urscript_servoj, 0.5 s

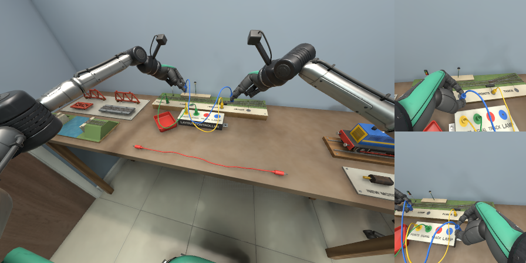R joints 88 29 -64 89 57 -63 81, 656 19 164, 5 63 -77, 98 -17 -8, 2, tips 12 35 124, 17 58 126, 7 45 64, -10 42 57, -22 41 52. L joints 100 48 -80 65 100 -50 36, 725 238 153, 4 -62 -78, -98 -16 8, 3, tips 11 -33 125, 16 -57 126, 7 -45 64, -10 -43 57, -21 -41 51. Torso joints 169. Base. Head 15 31. Camera 184 23 416, 70 22 -68, 25 -97 -6
servoj([1.5299, 0.5009, -1.1180, 1.5469, 0.9994, -1.0954, 1.4151]) # right
rq_move(250) # right
set_thumb([0.012, 0.035, 0.124]) # right
set_index([0.017, 0.058, 0.126]) # right
set_middle([0.007, 0.045, 0.064]) # right
set_ring([-0.010, 0.042, 0.057]) # right
set_little([-0.022, 0.041, 0.052]) # right
servoj([1.7383, 0.8366, -1.3939, 1.1333, 1.7493, -0.8788, 0.6196]) # left
rq_move(247) # left
set_thumb([0.011, -0.033, 0.125]) # left
set_index([0.016, -0.057, 0.126]) # left
set_middle([0.007, -0.045, 0.064]) # left
set_ring([-0.010, -0.043, 0.057]) # left
set_little([-0.021, -0.041, 0.051]) # left
set_torso([0.169])
set_base([0.000, 0.000, 0.0000])
set_head([0.2573, 0.5383])

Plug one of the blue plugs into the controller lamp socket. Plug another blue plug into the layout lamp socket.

servoj([1.3787, 0.3674, -1.1316, 1.3707, 0.8925, -0.8327, 1.4782]) # right
rq_move(255) # right
set_thumb([0.014, 0.050, 0.119]) # right
set_index([0.018, 0.044, 0.121]) # right
set_middle([0.007, 0.045, 0.063]) # right
set_ring([-0.011, 0.043, 0.056]) # right
set_little([-0.022, 0.042, 0.051]) # right
servoj([1.5731, 0.5998, -1.2772, 0.6830, 2.0098, -0.8212, 0.2776]) # left
rq_move(255) # left
set_thumb([0.014, -0.047, 0.121]) # left
set_index([0.018, -0.044, 0.122]) # left
set_middle([0.007, -0.045, 0.063]) # left
set_little([-0.022, -0.041, 0.051]) # left
